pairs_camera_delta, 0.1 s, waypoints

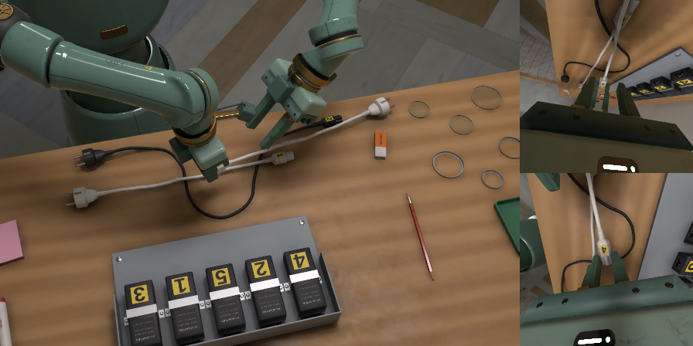R -92 -7 1057, 7 49 87, 51 73 -45, 20. L 1 -72 1056, -58 68 45, 50 73 -46, 39. Camera 1768, 2 -54 -84

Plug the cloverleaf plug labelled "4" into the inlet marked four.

R: position x=+0 y=+0 z=+1 rotation rx=+0.4 ry=+0.5 rz=-0.4 grip=-20 | L: position x=-32 y=+20 z=-2 rotation rx=-1.8 ry=-3.5 rz=+1.5
